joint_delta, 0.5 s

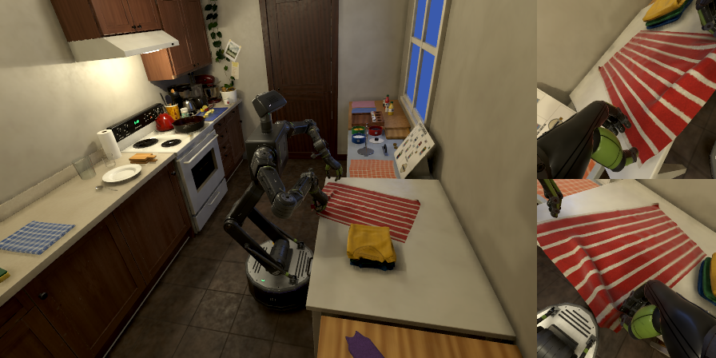R joints 68 60 -92 140 51 -71 82, 298 -140 859, -34 16 -93, 94 13 -32, 0, tips 16 45 122, 21 58 126, 4 54 123, -12 52 121, -28 53 109. L joints 60 63 -82 136 39 -63 54, 368 159 870, -2 0 -100, -89 45 2, 35, tips 15 -22 124, 21 -72 125, 4 -72 125, -12 -72 122, -28 -74 109. Torso joints 412. Base. Camera 459 -1439 1795, -27 83 -49, 96 24 -11

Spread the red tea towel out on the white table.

Rt501512495i499488496m500499499l500500500 L484487501498462482538504t500503500i500498500m500498500r500498500l500498500 B500500500
